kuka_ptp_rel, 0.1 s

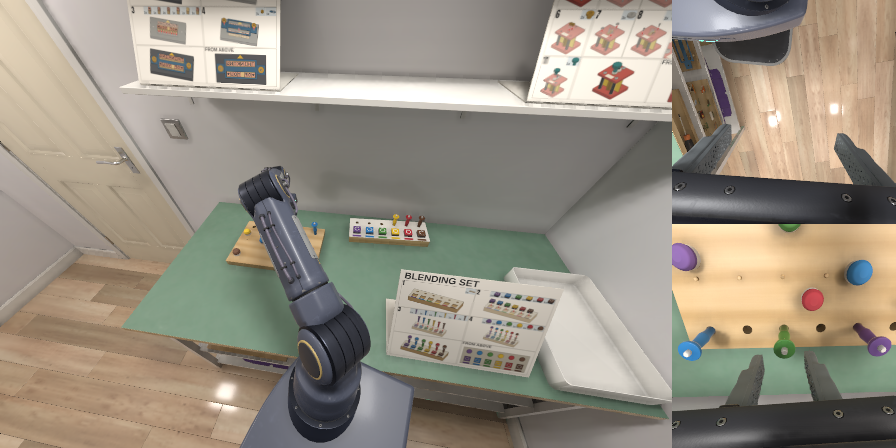R joints 26 54 -42 54 19 57 18, 476 -645 931, 4 -13 -99, 95 31 0, 42. L joints -7 -8 7 127 -20 67 23, 278 209 1109, 0 0 -100, 0 100 0, 110. Torso joints 590. Base. Head -67 46. Camera 4 -76 1606, 27 -64 -72, -92 -39 0

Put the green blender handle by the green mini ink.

R: PTP_REL {A1 0.31, A2 0.72, A3 0.25, A4 -0.12, A5 0.18, A6 -0.62, A7 0.03}
